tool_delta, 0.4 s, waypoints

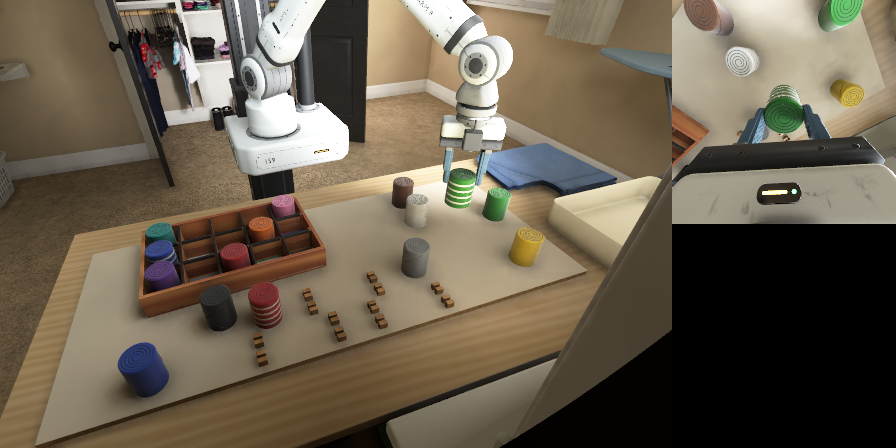R 252 371 656, 1 100 0, 97 -1 -23, 53. Base. Camera 559, -1 59 80, 100 2 0

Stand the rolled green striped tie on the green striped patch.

R440364498500500500492
